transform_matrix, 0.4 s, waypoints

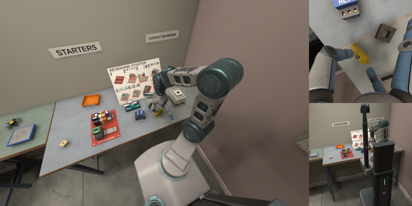R 399 -77 92, 0 0 -100, 29 -96 0, 49, tips 0 -34 157, 124 0 139, 0 34 157, -124 0 138. Base. Camera 10 132 696, 58 -25 -78, -40 -92 0
matrix: 0.957 0.291 -0.001 0.399 0.291 -0.957 0.001 -0.077 0.000 -0.001 -1.000 0.092; gripper: 0.049; thumb: 0.000 -0.034 0.157; index: 0.124 0.000 0.139; middle: 0.000 0.034 0.157; ring: -0.124 0.000 0.138
base: 0.000 0.000 0.000

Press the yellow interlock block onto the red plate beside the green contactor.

matrix: 0.957 0.291 -0.001 0.398 0.291 -0.957 0.001 -0.078 -0.001 -0.001 -1.000 0.068; gripper: 0.027; thumb: 0.000 -0.022 0.157; index: 0.123 0.000 0.138; middle: 0.000 0.023 0.157; ring: -0.123 0.000 0.138
